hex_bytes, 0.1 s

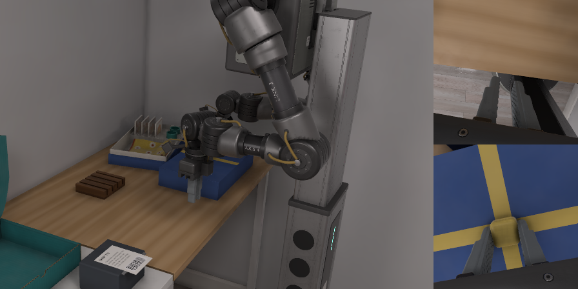R 29 717 1753, -24 97 11, 39 -1 92, 31. L -14 668 1314, 0 100 0, 46 0 89, 17. Base. Camera 1560, 3 36 93, 100 -7 0

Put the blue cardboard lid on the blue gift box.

8058007E7800800800FFF800800800800800800D88800800800
